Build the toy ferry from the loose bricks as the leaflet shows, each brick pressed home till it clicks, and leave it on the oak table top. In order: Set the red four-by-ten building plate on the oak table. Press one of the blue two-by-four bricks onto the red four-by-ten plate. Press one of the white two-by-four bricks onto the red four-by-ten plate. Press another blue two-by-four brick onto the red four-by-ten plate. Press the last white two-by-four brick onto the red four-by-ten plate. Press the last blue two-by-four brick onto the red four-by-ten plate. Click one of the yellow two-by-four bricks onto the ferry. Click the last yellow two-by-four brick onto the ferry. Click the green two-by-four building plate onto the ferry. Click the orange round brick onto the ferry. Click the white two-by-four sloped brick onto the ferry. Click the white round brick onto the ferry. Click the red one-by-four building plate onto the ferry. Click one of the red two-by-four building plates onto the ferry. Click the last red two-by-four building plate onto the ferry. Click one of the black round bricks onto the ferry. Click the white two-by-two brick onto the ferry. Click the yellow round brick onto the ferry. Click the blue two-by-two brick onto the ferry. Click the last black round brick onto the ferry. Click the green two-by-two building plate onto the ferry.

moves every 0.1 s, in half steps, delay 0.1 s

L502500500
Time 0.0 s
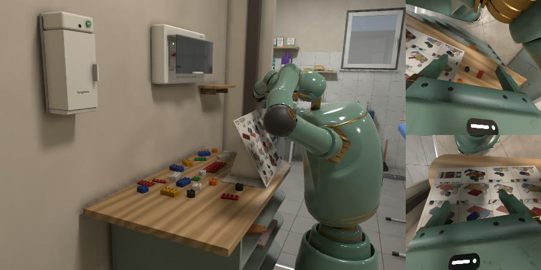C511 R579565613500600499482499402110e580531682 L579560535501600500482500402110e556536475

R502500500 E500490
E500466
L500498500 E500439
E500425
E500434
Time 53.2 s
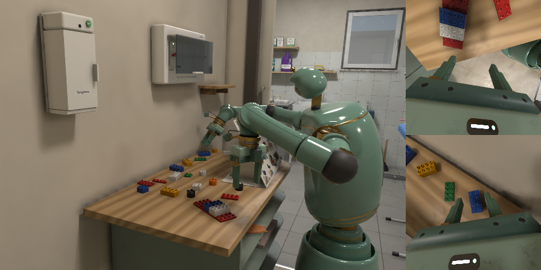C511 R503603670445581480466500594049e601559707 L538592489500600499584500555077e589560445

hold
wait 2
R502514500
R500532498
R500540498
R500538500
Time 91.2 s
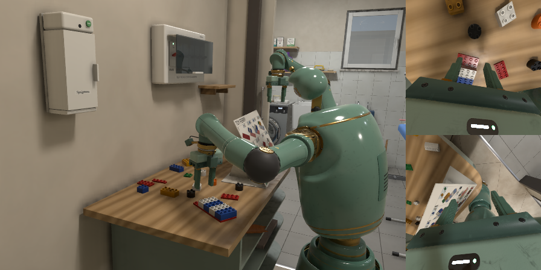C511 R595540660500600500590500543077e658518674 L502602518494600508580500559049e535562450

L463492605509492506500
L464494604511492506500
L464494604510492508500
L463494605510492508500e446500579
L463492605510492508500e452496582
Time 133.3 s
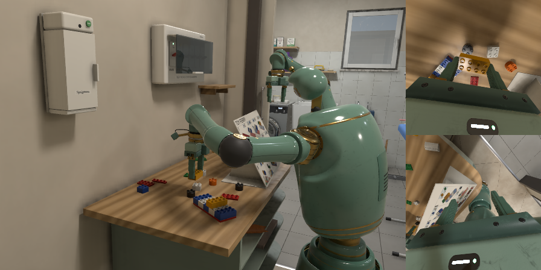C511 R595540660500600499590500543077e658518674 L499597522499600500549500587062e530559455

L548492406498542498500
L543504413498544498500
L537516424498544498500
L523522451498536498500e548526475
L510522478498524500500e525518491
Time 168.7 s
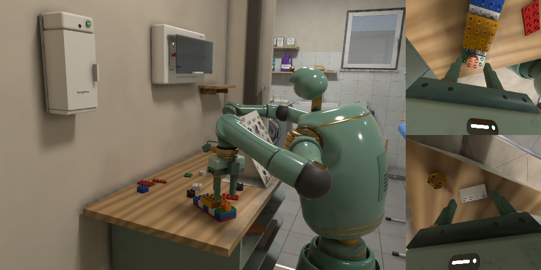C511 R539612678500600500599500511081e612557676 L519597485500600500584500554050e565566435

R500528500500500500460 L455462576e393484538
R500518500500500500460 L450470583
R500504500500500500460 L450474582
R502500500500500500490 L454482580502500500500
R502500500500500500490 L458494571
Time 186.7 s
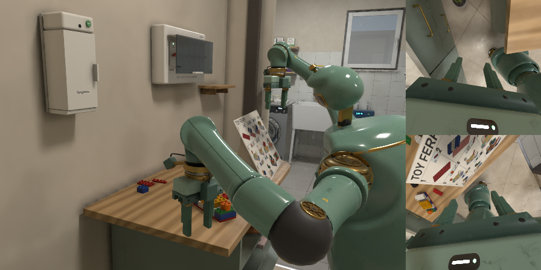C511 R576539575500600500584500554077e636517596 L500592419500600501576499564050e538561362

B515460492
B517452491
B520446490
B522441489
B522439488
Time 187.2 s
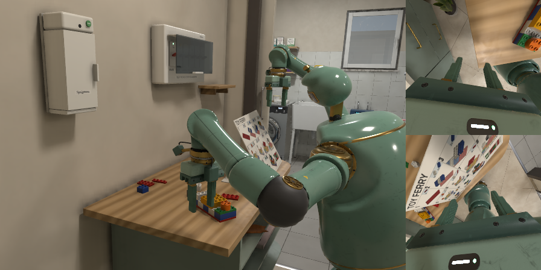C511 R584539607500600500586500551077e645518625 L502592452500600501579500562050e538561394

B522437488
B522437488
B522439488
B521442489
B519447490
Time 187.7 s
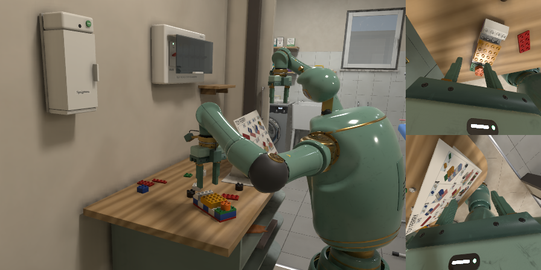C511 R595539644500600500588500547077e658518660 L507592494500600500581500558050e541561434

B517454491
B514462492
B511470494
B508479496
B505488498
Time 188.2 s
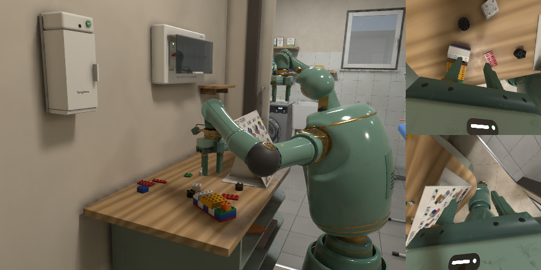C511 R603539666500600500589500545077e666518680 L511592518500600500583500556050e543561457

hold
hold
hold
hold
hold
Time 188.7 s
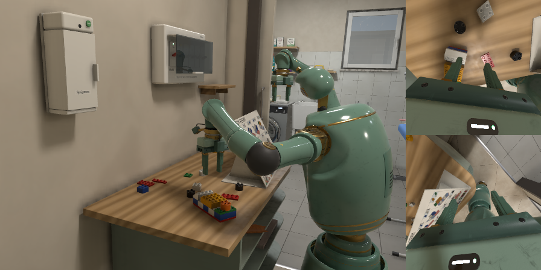C511 R603539667500600500589500545077e666518681 L511592519500600501583500556050e543561458

hold
hold
L499500518500498500500
L496502539500494500500
L492506562500490500500
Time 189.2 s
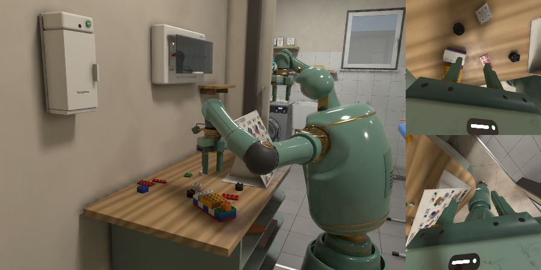C511 R603539667500600500589500545077e666518681 L511592523500600500582500558050e540561461

L489508579500488500500
L487508589500486500500
L487506593500484502500
L488506595502484502500
L488508597502486500500
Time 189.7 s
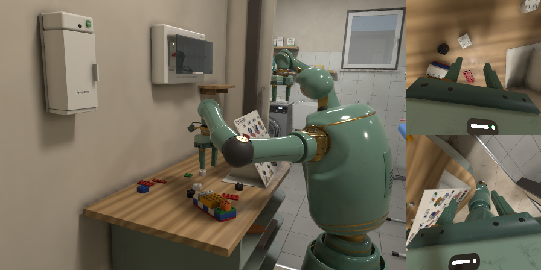C511 R603539667500600500589500545077e666518681 L507594547500600500573500568050e525561481

L486508598500486500500
L486508596500484502500
L488508595502484502500
L489512593502486502500
L488520587500486502500
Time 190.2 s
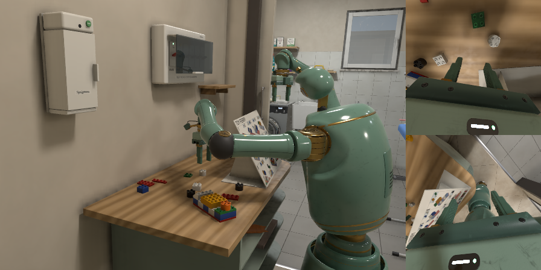C511 R603539667500600500589500545077e666518681 L503597573501600500563500578050e517562506

L488526575500486502500
L492530548502488502500
L497528521502490502500
L499516506
hold
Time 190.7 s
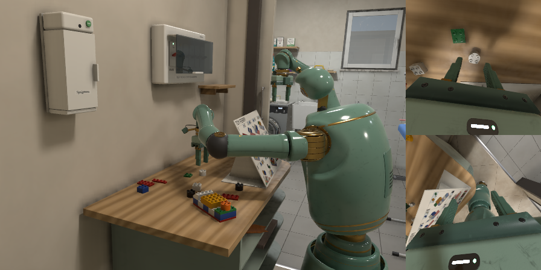C511 R603539667500600500589500545077e666518681 L502604585500600500555500584050e516566516

L500500500500500500500
hold
hold
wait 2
L506512499
L508526499
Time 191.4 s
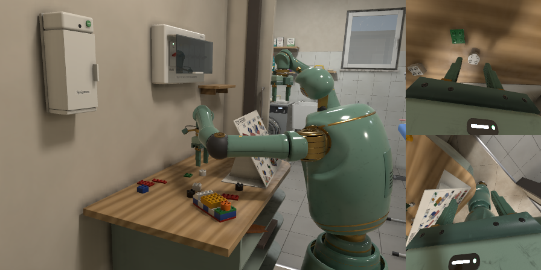C511 R603539667500600500589500545077e666518681 L502605585500600500555500584050e516567516

L506532497
L504532497
L502530500
L502526500
L502516500
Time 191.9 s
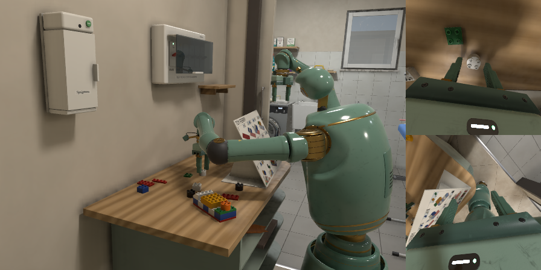C511 R603539667500600500589500545077e666518681 L503613585500600500555500584050e517572515

hold
hold
L502498500500500500460
L500498500500500500460
L500498500500500500468
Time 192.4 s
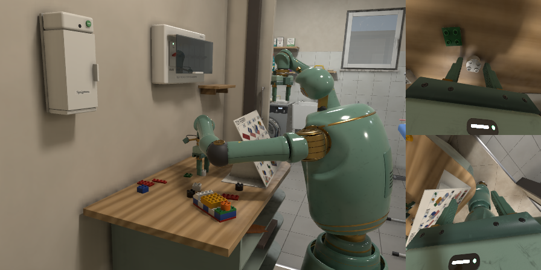C511 R603539667500600500589500545077e666518681 L503615585500600500555500584030e517573515

hold
hold
hold
L502480500
L501460496
L503446481500504500500
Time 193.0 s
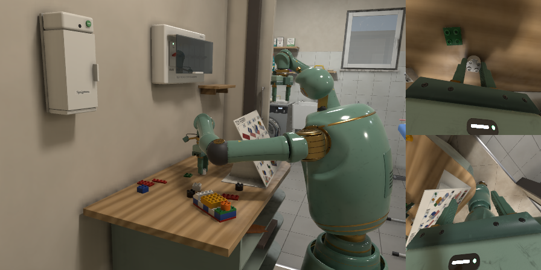C511 R603539667500600500589500545077e666518681 L503611585500600500555500584030e516570515

L508444462500508500500
L511456435500510500500
L516472412500510500500
L518482400500510500500
L517488398500510498500
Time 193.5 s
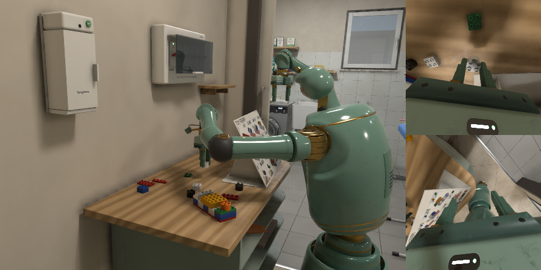C511 R603539667500600500589500545077e666518681 L506601566499600501562500579030e519564497

L517488398498510498500
L519488395498510498500
L519490397498510498500
L517490398498510500500
L517488398500510500500
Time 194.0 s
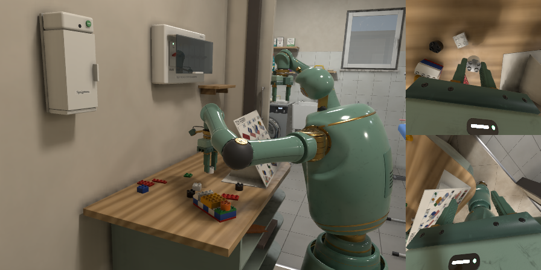C511 R603539667500600500589500545077e666518681 L511598539499600500569500572030e531562472

L519488397500510498500
L519488395498510498500
L517488398498510500500
L517488398498510500500
L517490396498510498500
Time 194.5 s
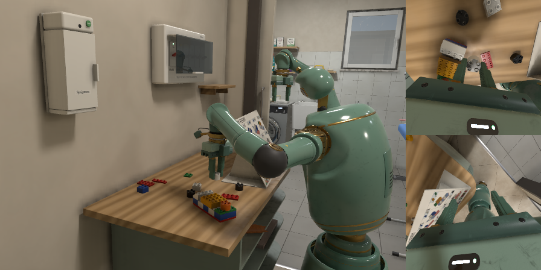C511 R603539667500600500589500545077e666518681 L515595511499600501576500565030e552561452

L517490396498510498500
L517492398498510500500
L518500404498510500500
L516510414498510500500
L511520443498510500500
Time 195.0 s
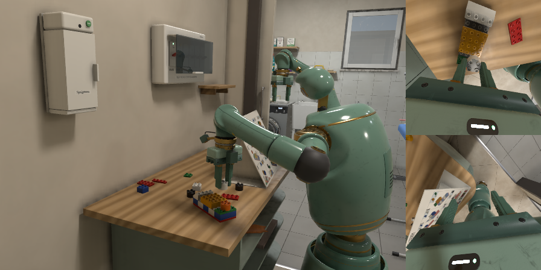C511 R603539667500600500589500545077e666518681 L520594485500600501582500558030e574559442

L505524471500508500500
L502516489
hold
hold
hold
L500500500
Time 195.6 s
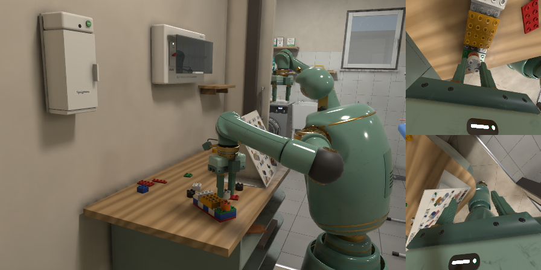C511 R603539667500600500589500545077e666518681 L520598481500600501584500555030e578559441

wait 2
L504506497e502508500
L505514495498502500500e504510499
L503514495
L502510498
L502506498
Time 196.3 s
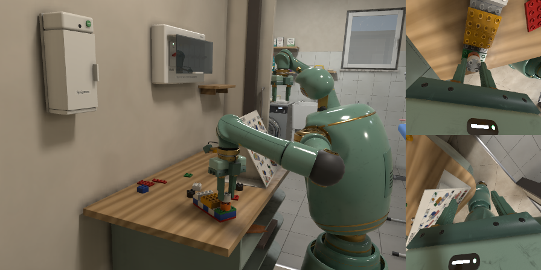C511 R603539667500600500589500545077e666518681 L521600481500600500584500554030e579561440

L502506498
L500506500
L500508500
L500510500
L500512500
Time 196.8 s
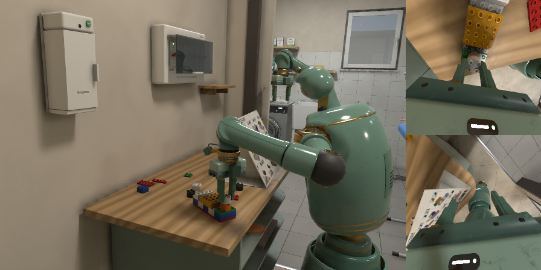C511 R603539667500600500589500545077e666518681 L521602481499600500584501554030e580561440

L500510500
hold
hold
L500504500
L500502500500500498515
L500500500
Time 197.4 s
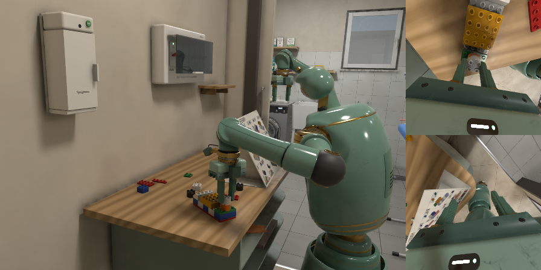C511 R603539667500600500589500545077e666518681 L521602481500600500584500554044e579561440

hold
hold
hold
hold
L502480500
L499460504500502500500
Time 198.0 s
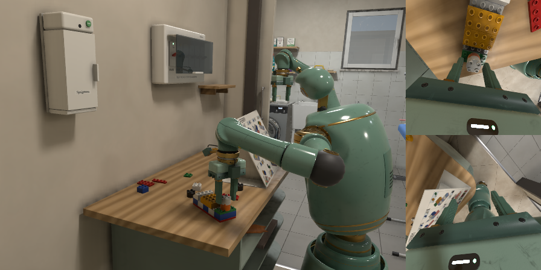C511 R603539667500600500589500545077e666518681 L521601481500600500584500554045e579560440

L480454526500514500500
L460462549500528500500
L443478568500528500500e404504532
L434494580502524500500
L433502584502524500500
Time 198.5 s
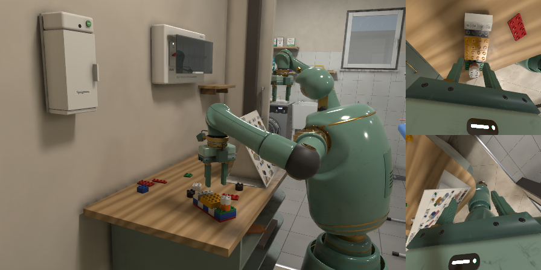C511 R603539667500600500589500545077e666518681 L509593495500600500593500536045e559559447

L433504582500524502500
L433504582500524502500
L433506582500524502500
L433506582500524502500
L433506582500524502539e430504581
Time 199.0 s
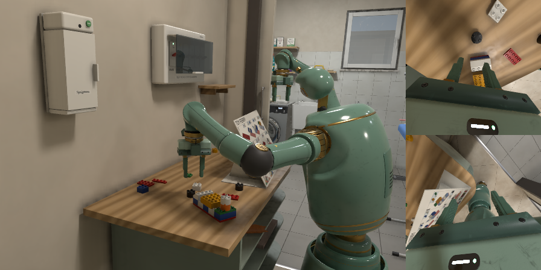C511 R603539667500600500589500545077e666518681 L491594517501600501599499514045e535564466

L431508583500526502500e441490581
L431508583500528502500e445482586
L432508580500528502500e456482587
L432510580499528504500
L432512580501528504500
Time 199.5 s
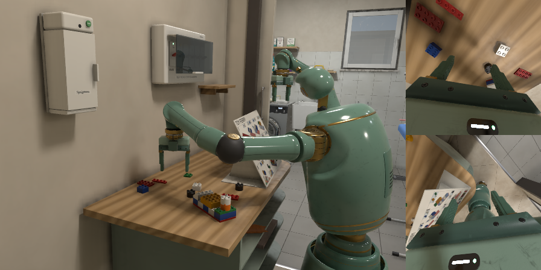C511 R603539667500600500589500545077e666517681 L472597540501600500599499488084e521560491

L432516580500526502500
L436522576500524502500
L444530566501524504500
L462534541501522504500
L481532519501516504500
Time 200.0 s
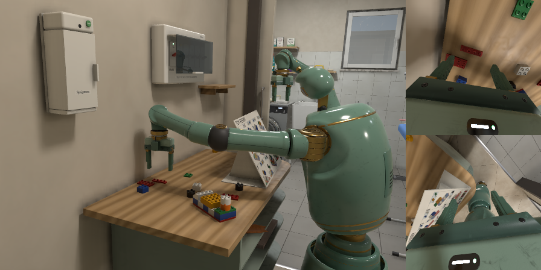C511 R603539667500600500589500545077e666517681 L457604559501600500594499465084e516559519

L491518506501508504500
hold
L500498498
hold
hold
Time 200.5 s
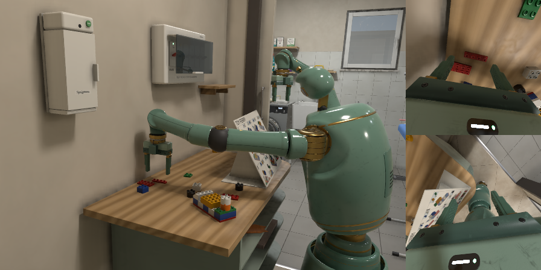C511 R603539667500600500589500545077e666517681 L456606560500600501593501462084e516561520

hold
hold
L508510499500502498500
L512522498498504498500
L508530497
L504532497
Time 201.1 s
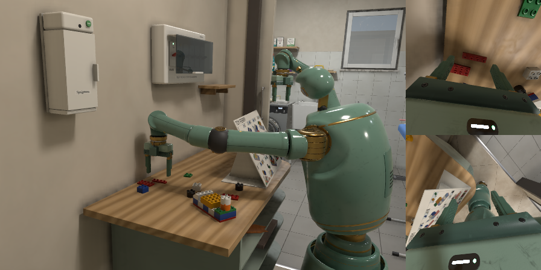C511 R603539667500600500589500545077e666517681 L457610559500600499592500461084e516563518

L502530500
L502526500
L502512500
L502502500
hold
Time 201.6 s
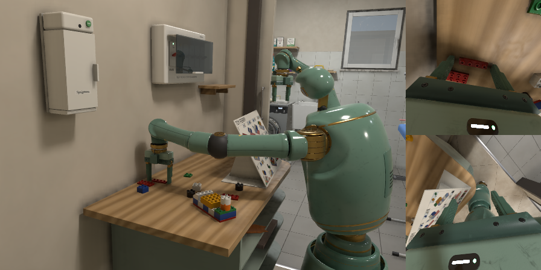C511 R603539667500600500589500545077e666517681 L457616559500600499592500461084e516566518

L500500500500500500460
L500500500500500500460
L502498500500500500460
L502498500500500500490
L502498498500500500490
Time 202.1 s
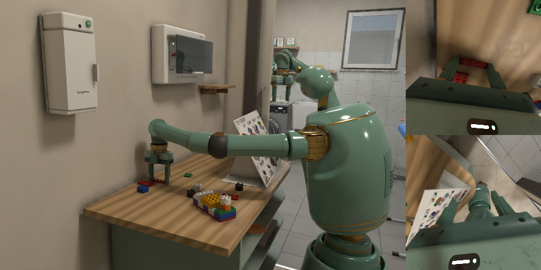C511 R603539667500600500589500545077e666517681 L458616559500600499592499461063e516566518

L500498500500500500490
L500498500
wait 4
L502480500
L504458497502498500500
L512444486502486500500
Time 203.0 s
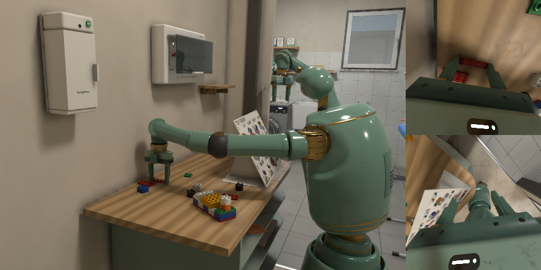C511 R603539667500600500589500545077e666517681 L458613559500600500592500461063e516564518

L524442474500474500500
L543450452500468500500e505492422
L558460436500468500500e513502398
L566470424500470500500
L570474423500470498500
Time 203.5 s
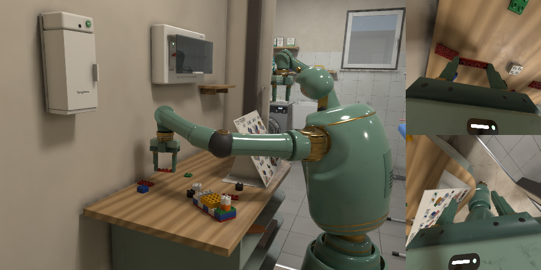C511 R603539667500600500589500545077e666518681 L468600548499600500599501485063e519562495

L572478423501468496500
L570482423501468496500
L570484421500466498500
L572486421500464498500
L572492421500464498500
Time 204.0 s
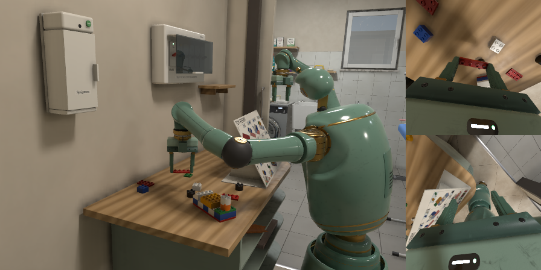C511 R603539667500600500589500545077e666518681 L487595527499600500599501515063e532562470

L570498423500464498500
L567510428500464498500
L558520436500466498500
L539528457500470498500
L519530479500476498500
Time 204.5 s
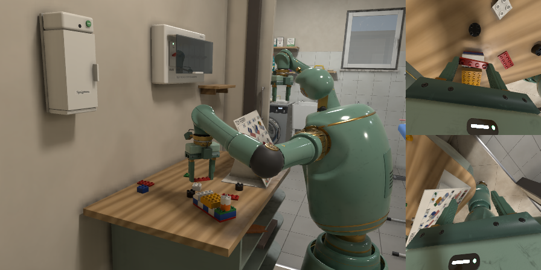C511 R603539667500600500589500545077e666518681 L504598508499600500588500547063e549562453

L507520493500488500500
hold
hold
hold
hold
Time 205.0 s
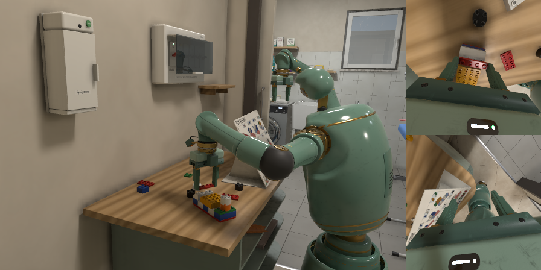C511 R603539667500600500589500545077e666518681 L505601506500600500584500553063e551562452

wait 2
L497504496
L495510493500500498500
L495512495
L498508498
L500506500
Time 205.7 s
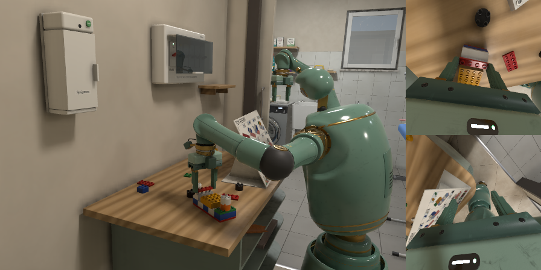C511 R603539667500600500589500545077e666518681 L504603506501600500584499554063e551562452

L502506500
L502508500
L502508500
L502512500
L502514500
L502516500
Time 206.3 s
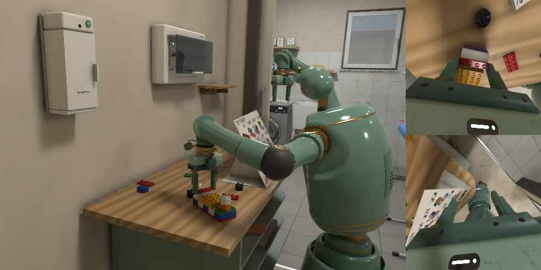C511 R604539667500600500589500545077e666518681 L504604506500600500584500554063e551562452

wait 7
L502508500
L502502500
L504500499
L506500499500500502500
hold
